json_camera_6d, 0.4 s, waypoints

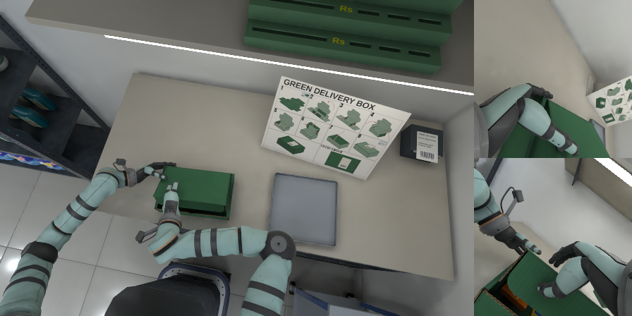R -208 123 879, -13 -4 99, 12 -99 -2, 42, tips 13 14 104, 18 67 105, 4 70 105. L -238 47 960, 99 11 -4, -8 38 -92, 81, tips 13 10 103, 18 -89 104, 4 -91 105. Base. Camera 1861, 1 -34 -94
{"right": {"position": [-0.208, 0.123, 0.879], "rotation": [-0.984, -0.118, -0.133, 0.122, -0.992, -0.025], "gripper": 0.042, "thumb": [0.013, 0.014, 0.104], "index": [0.018, 0.067, 0.105], "middle": [0.004, 0.070, 0.105]}, "left": {"position": [-0.238, 0.047, 0.960], "rotation": [0.083, -0.919, -0.385, -0.082, 0.379, -0.922], "gripper": 0.081, "thumb": [0.013, 0.010, 0.103], "index": [0.018, -0.089, 0.104], "middle": [0.004, -0.091, 0.105]}, "base": [0.000, 0.000, 0.000]}

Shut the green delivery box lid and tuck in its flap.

{"right": {"position": [-0.208, 0.123, 0.879], "rotation": [-0.984, -0.118, -0.133, 0.122, -0.992, -0.024], "gripper": 0.038, "thumb": [0.013, 0.019, 0.104], "index": [0.018, 0.068, 0.105], "middle": [0.004, 0.070, 0.105]}, "left": {"position": [-0.237, 0.046, 0.961], "rotation": [0.083, -0.920, -0.384, -0.082, 0.378, -0.922], "gripper": 0.081, "thumb": [0.013, 0.010, 0.103], "index": [0.018, -0.089, 0.104], "middle": [0.002, -0.086, 0.106]}, "base": [0.000, 0.000, 0.000]}
